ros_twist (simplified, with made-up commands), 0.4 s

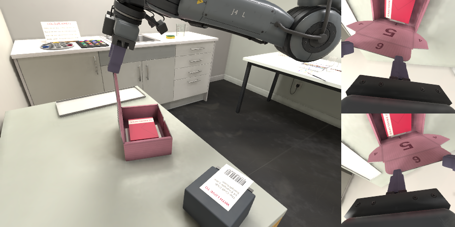R 402 -85 291, 35 13 -93, 5 99 16, 0. L 409 52 291, 33 -16 -93, 5 99 -16, 0. Base. Camera 421 552 441, -28 -81 -51, -95 30 4

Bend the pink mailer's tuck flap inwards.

right_twist: {linear: {x: -0.069, y: 0.003, z: -0.011}, angular: {x: 0.00, y: 0.00, z: 0.00}}
right_gripper: {position: 0.000}
left_twist: {linear: {x: -0.068, y: 0.005, z: -0.012}, angular: {x: 0.00, y: -0.01, z: 0.00}}
left_gripper: {position: 0.001}
cmd_vel: {linear: {x: 0.000, y: 0.000}, angular: {z: 0.000}}
